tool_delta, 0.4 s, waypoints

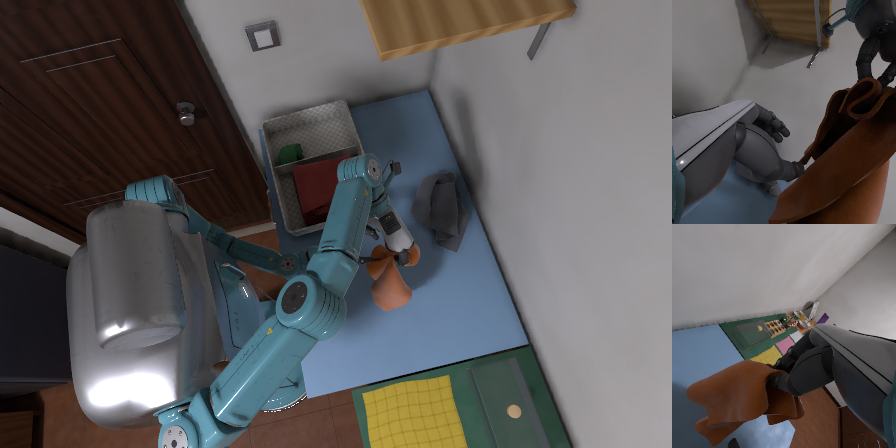R 78 877 279, 9 99 -14, 51 -17 -85, 1, tips 13 35 124, 22 48 125, 5 54 126. L 18 1021 337, 97 10 -24, -26 35 -90, 46, tips 15 -17 125, 21 -77 126, 4 -78 125. Base. Camera 2044, -7 93 37, 100 7 0

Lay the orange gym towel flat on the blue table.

R500500500500500500499t505528488i496482491m500490494 L509500526511499490491t500493499i500506499m500504500 B500500500
